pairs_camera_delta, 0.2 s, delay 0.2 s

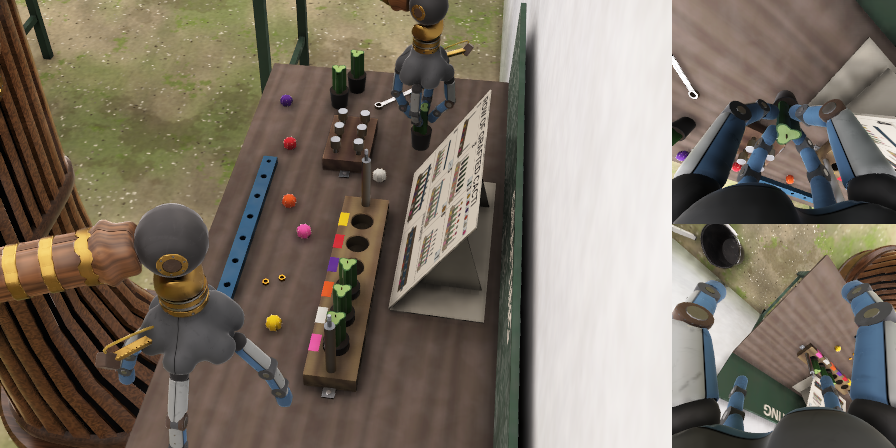R -178 217 1129, 2 71 71, 17 -70 69, 195, tips 0 -110 179, 109 0 179, 0 109 179, -109 0 179. L 199 -257 1946, 2 71 71, 94 24 -26, 28, tips 0 24 179, 24 0 179, 0 -24 179, -23 0 179. Base. Camera 1328, -2 -71 -71

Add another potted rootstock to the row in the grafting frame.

R: position x=+0 y=+1 z=+0 rotation rx=+0.0 ry=+0.1 rz=-0.1 | L: position x=-37 y=+22 z=-97 rotation rx=+0.0 ry=+5.0 rz=+5.2 grip=-15 thumb thumb_x=+0 thumb_y=-4 thumb_z=-2 index index_x=-9 index_y=+0 index_z=-4 middle middle_x=+0 middle_y=+7 middle_z=-3 ring ring_x=+9 ring_y=+0 ring_z=-4
